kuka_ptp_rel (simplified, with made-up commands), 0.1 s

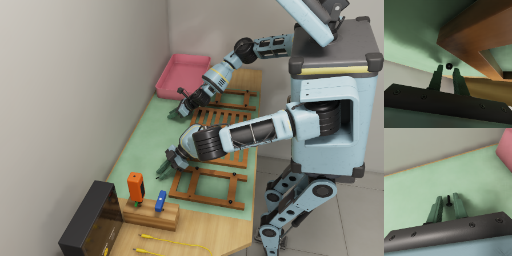R joints 85 18 -120 66 16 -38 -76, 654 -152 23, 77 4 -64, 6 -100 1, 24. L joints 85 21 -121 81 -150 80 132, 549 246 22, 56 52 -65, -68 74 0, 24. Torso joints 498. Base. Camera 163 1034 992, 23 -73 -64, -95 -30 0

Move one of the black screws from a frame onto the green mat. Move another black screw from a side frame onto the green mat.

R: PTP_REL {A1 1.34, A2 2.20, A3 0.13, A4 4.13, A5 1.10, A6 -1.87, A7 0.05}
R: GRIP(29.9)
L: PTP_REL {A1 0.94, A2 1.60, A3 0.68, A4 3.42, A5 0.75, A6 1.34, A7 0.38}
L: GRIP(29.8)
